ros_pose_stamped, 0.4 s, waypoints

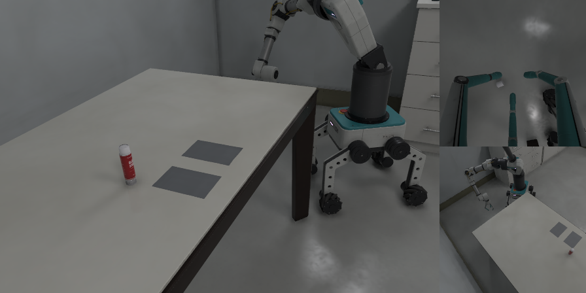R 383 -378 215, 0 0 -100, -76 65 0, 59, tips 0 -35 199, 31 18 199, -31 18 199. Base. Camera 757 1560 1194, -4 -87 -50, -100 8 -6
pose: {position: {x: 0.3833, y: -0.3776, z: 0.2149}, orientation: {x: -0.418, y: 0.909, z: -0.001, w: 0.000}}
gripper: {position: 0.0586}
thumb: {thumb_x: 0.0000, thumb_y: -0.0355, thumb_z: 0.1992}
index: {index_x: 0.0308, index_y: 0.0182, index_z: 0.1993}
middle: {middle_x: -0.0310, middle_y: 0.0180, middle_z: 0.1993}
base: {forward: 0.0000, left: 0.0000, turn_left: 0.000}

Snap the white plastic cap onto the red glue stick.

pose: {position: {x: 0.4788, y: -0.3277, z: 0.1488}, orientation: {x: -0.632, y: 0.775, z: 0.002, w: 0.000}}
gripper: {position: 0.0588}
thumb: {thumb_x: 0.0000, thumb_y: -0.0357, thumb_z: 0.1993}
index: {index_x: 0.0311, index_y: 0.0184, index_z: 0.1993}
middle: {middle_x: -0.0315, middle_y: 0.0185, middle_z: 0.1997}
base: {forward: 0.0000, left: 0.0001, turn_left: 0.000}
